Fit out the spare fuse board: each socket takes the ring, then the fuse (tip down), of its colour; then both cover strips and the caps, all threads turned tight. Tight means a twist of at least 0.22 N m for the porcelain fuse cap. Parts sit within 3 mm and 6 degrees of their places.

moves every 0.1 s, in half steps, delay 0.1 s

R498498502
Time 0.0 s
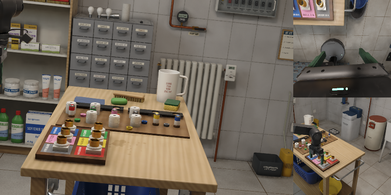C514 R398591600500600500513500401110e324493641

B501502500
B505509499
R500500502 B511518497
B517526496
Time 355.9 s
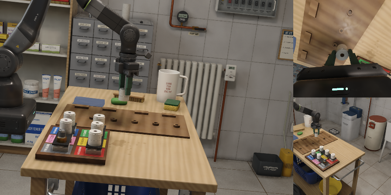C514 R487615721500600500556500417041e416501740

R448496400498456500500
R448498400498456500500
R448500400498456500500
R450500400498456500500
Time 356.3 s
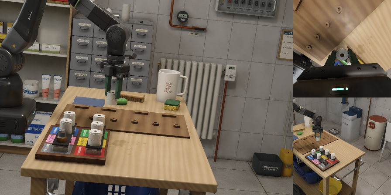C514 R477615700501600501580500440041e411499731

R450498400498456502500
R450498400498456502500
R450498400500456500500
R448498400500456500500
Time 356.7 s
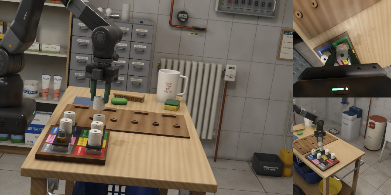C514 R466615678500600500595500469041e408499723

R448498400498456500500
R450500400498454500500
R452500402498452500500
R450502402498446500500
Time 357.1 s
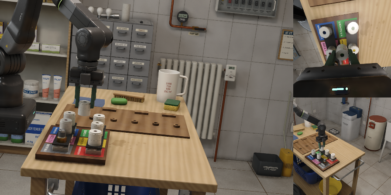C514 R456615656500600501600500501041e406500713

R450504402498442500500
R453508409500452500500
R458516419500468500500
R473530449498482500500
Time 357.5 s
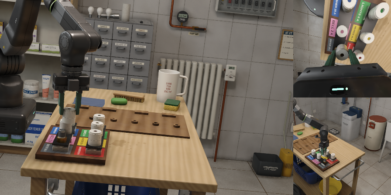C514 R446616636501600501593499537041e406504702

R486542476498490502500
R494538495
R498528500
R500514502
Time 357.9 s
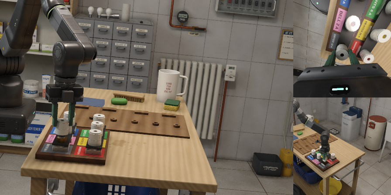C514 R443624630500600500590500543041e408508694

hold
hold
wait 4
R500498504
hold
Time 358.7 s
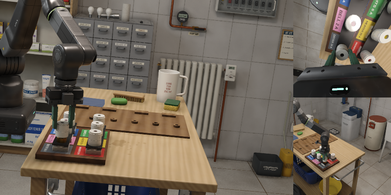C514 R443626630500600500590500543041e409509694

hold
hold
R498502502
R500506502
R500506502
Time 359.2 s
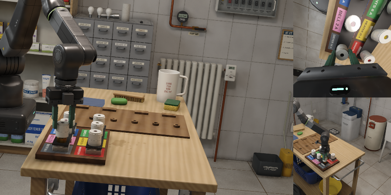C514 R443626631500600500590500543041e409509694

R500506504
R498506504
R498506502
R500502502500500498500
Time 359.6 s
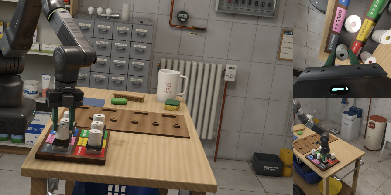C514 R444628631500600500590500543041e409509693

hold
hold
R500502502500530500500
R500502502500564500500
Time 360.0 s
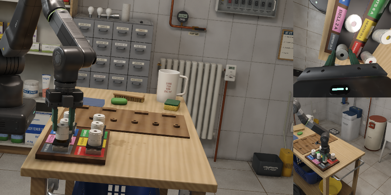C514 R444628631500600500591500541041e409510693

R500502502500588500500
R498502502500602500500
R498502502500608500500
R498502502500608500500
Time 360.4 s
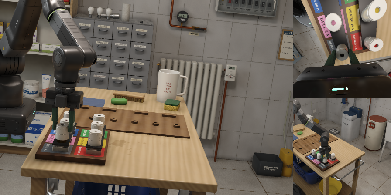C514 R444628631500600500597500476041e409510693

R498502504500608500500
R498502504500608500500
R498502504500610500500
R498502504500610500500
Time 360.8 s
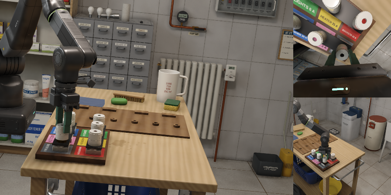C514 R444628631500600500552500415041e409510693

R498502504500608500500
R496502504500608500500
R496502504500610500500
R496502504500610500500
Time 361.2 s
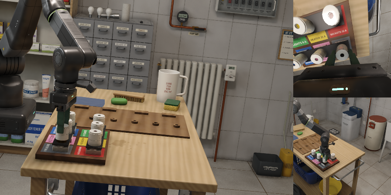C514 R444628630500600500476500403041e409510693

R497502506500608500500
R497502506500608500500
R497502506500610500500
R497502506500610500500
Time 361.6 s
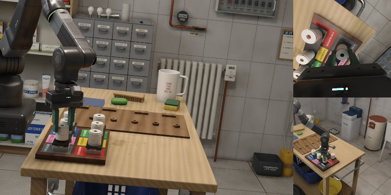C514 R444628630500600500414500449041e409510693

R497502506500608500500
R497502506500608500500
R497502506502608500500
R497502506502610498500
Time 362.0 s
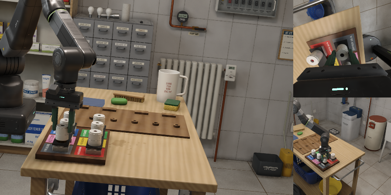C514 R444628630500600499403500526041e409510693

R499502506500610498500
R499502506500608500500
R499502506500608498500
R499502506500610498500
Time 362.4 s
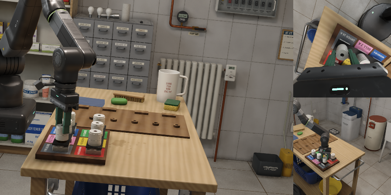C514 R443628630500600499450500587041e410510693

R499502506500610498500
R500502504500606498500
R500502504500594498500
R500502504500578500500
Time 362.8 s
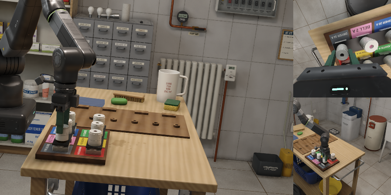C514 R443629631500600500525500597041e409510693

R500502504500548500500
hold
hold
hold
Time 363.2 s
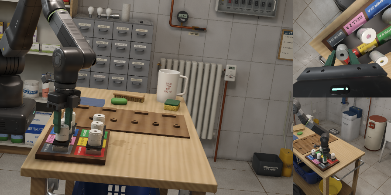C514 R443629631500600500551500586041e410510693

R500498502
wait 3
R500500502500502500510
R500502504500500500500
R500502504500474500500
R500500502500444500500
R498498502500418500500
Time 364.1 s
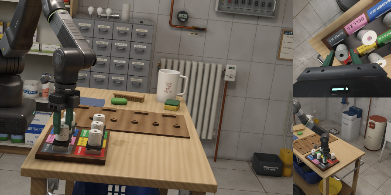C514 R444629631500600500540500592051e410510693

R498498502500404500500
R498498502500398500500
R498498502500396500500
R498498502500396500500
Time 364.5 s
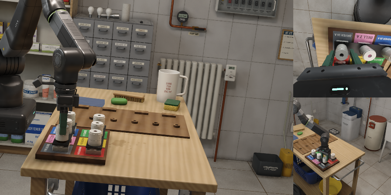C514 R444629631500600500471500596051e410510693

R500498502500396500500
R500498500500396500500
R500500500500396500500
R498500502500396500500
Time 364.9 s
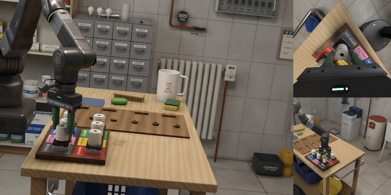C514 R444629631500600500413500549051e410510693

R498498502500396500500
R498496502500396500500
R500498502500396500500
R500498502500396500500
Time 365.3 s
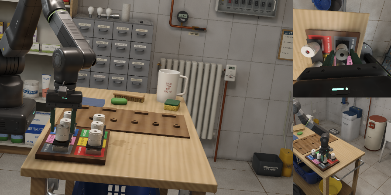C514 R443629631500600500403500475051e410510693

R500498502500396500500
R498498502500396500500
R498498502498396500500
R498498502498396500500
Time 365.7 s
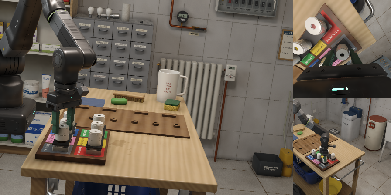C514 R444629631500600500448500414051e410510693

R500498502500396500500
R500500502500396500500
R498500500500396500500
R498498502500396500500
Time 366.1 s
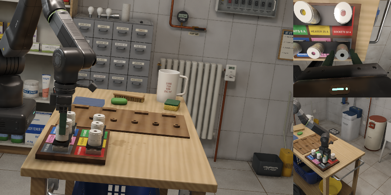C514 R444629631500600500522500402051e410510693

R498498502500398500500
R500498502500410500500
R500498502500426500480
R500498502498458500500
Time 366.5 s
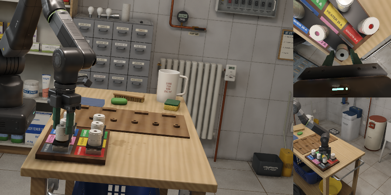C514 R444629631500600500580500439051e410510692

R498498502498488500500
hold
hold
hold
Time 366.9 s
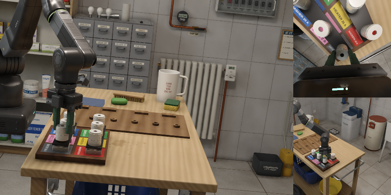C514 R444629631500600500586500449041e410510693

hold
R498498502500530500500
R498498502500562500500
R498500502500584498500
R498500502500596498500
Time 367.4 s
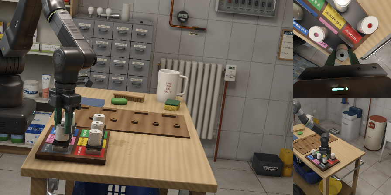C514 R444629631500600500567500426041e410510693

R498500502500602500500
R498500502500604500500
R498500502500604500500
R498500502500604500500
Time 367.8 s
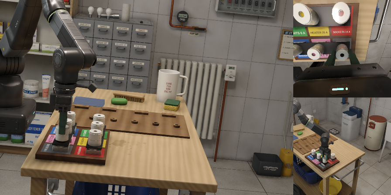C514 R444629630500600500499500400041e410510693

R498500502500602500500
R498500502500602500500
R498500502500604500500
R498498502500604500500
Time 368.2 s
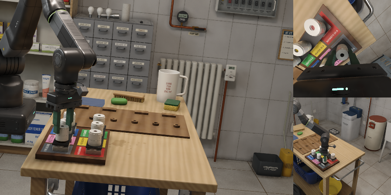C514 R444629630500600500431500428041e410510693

R498498502500604500500
R498498502500604498500
R498498502500602498500
R498498502500602500500
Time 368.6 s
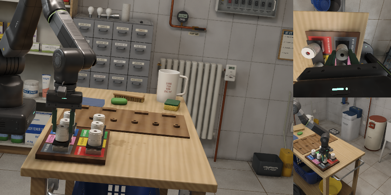C514 R444629630500600500400500496041e410510692

R498498502500604500500
R498498502500604500500
R498498502500604500500
R498498502500604500500
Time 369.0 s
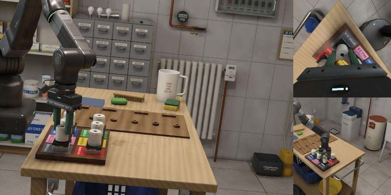C514 R444629630500600500425500566041e410510692

R498498502500602500500
R500498502500602500500
R500498502500604500500
R500498502500602500500
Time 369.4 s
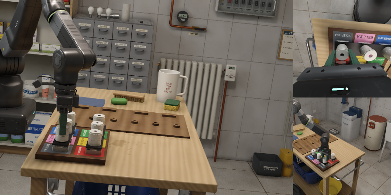C514 R444629630500600500491500600041e410510692

R498498502500590500500
R498498502500574500510
R498498502500546500500
R498498502500516500500
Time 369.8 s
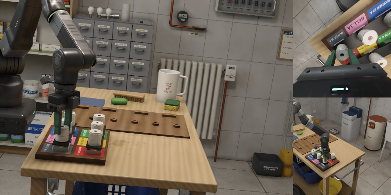C514 R444629631500600500550500587041e410510692

R498498502500476500500
R500498502500442500500
R500498502500416500500
R500500502500402500500
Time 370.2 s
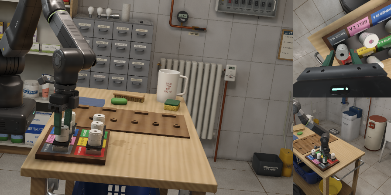C514 R444629630500600500527500596051e410510692

R498500502500398500500
R498498502500396500500
R498498502500396498500
R500498502500396498500
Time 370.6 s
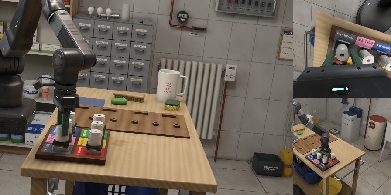C514 R444629630500600500453500589051e410510692

R498498502500396500500
R500498502498396500500
R500498502498396500500
R498498502500396500500
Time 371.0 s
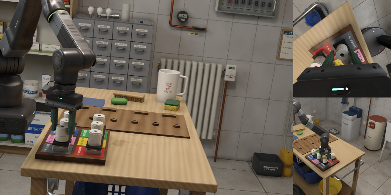C514 R444629630501600500405501532051e410510692

R498498502500396500500
R498500502500396500500
R500500502500396500500
R500498502500396500500
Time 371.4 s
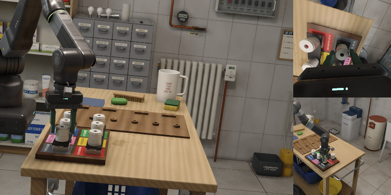C514 R443629631500600500410500457051e410510692

R498498502498396500500
R498498502498396500500
R500498502500396500500
R500498502500396500500
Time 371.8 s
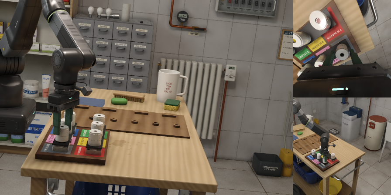C514 R444629630500600500465500406051e410510692

R498498502500396500500
R498498502498396500500
R498498502498396500500
R500498502500398500500
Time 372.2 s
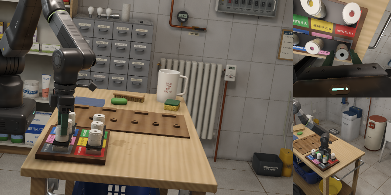C514 R444629630500600500540500408051e410510692

R500500502500410500500
R498500502500426500480
R498498502498458500500
R500498502498488500500
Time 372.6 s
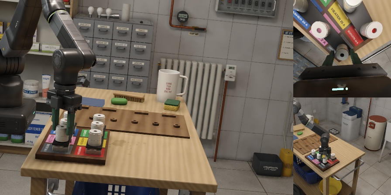C514 R443629631500600500585500448051e410510692

R500498502
hold
hold
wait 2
R498498502500530500500
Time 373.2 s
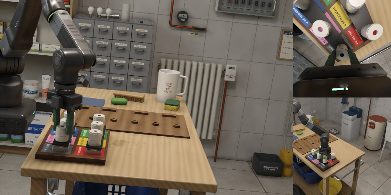C514 R444629630500600500586500449041e410510693

R498500502500562500500
R498500502500584500500
R498500502502596500500
R498500502502602500500
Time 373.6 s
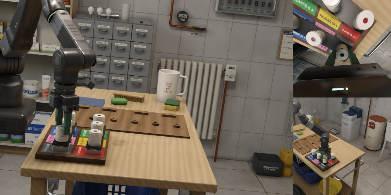C514 R444629630500600500553500415041e410510692

R498500502500604500500
R498500502500604500500
R498500502500604500500
R498500502500602500500
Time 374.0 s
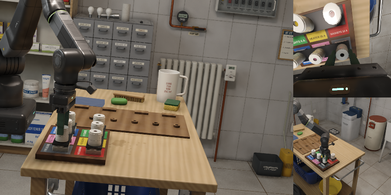C514 R444630630500600500480500402041e410510692

R498500502500602500500
R498500502500604498500
R498500502500604498500
R498500502500604500500
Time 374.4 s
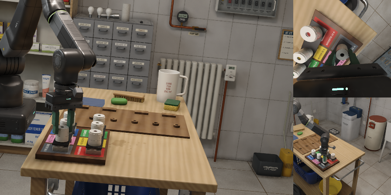C514 R444630630500600500418500443041e410510692

R498500502502604500500
R498500502500602498500
R498500502500602498500
R498498502500604498500
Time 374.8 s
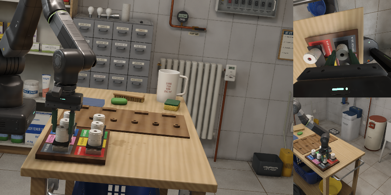C514 R444630630500600500401500515041e410510692

R498498502500604500500
R498498502500604500500
R498498502500602498500
R498498502500602498500
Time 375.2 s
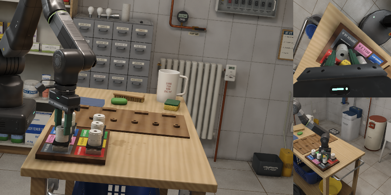C514 R444630630500600500439500579041e410510692

R498498502500604500500
R498498502500604500500
R498498502500600500500
R498498502500590500500
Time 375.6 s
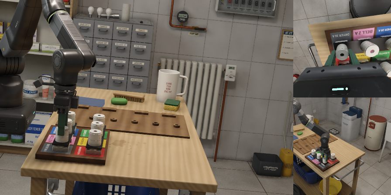C514 R444630630500600500510500599041e410510692

R498498502500576500510
R498498502500546500500
R498498502500514500500
R498498502500476500500
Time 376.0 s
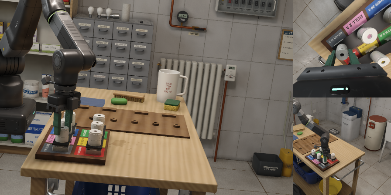C514 R444630630500600500552500585041e410510692

R498498502500442500500
R500498502500416500500
R500498502500404500500
R500500502500398500500
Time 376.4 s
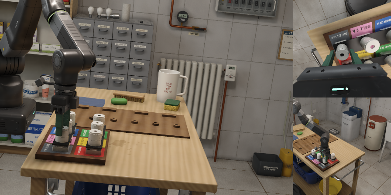C514 R444630630500600500509500600051e410510692

R498500502500396500500
R498498502500396500500
R498498502500396500500
R500498502500396500500
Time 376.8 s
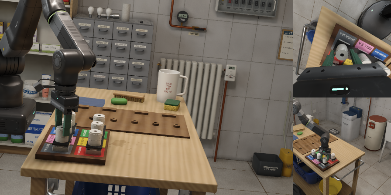C514 R443630631500600500438500578051e410510692

R500498502500396498500
R500498502500396498500
R498498502498396500500
R498498502498396500500
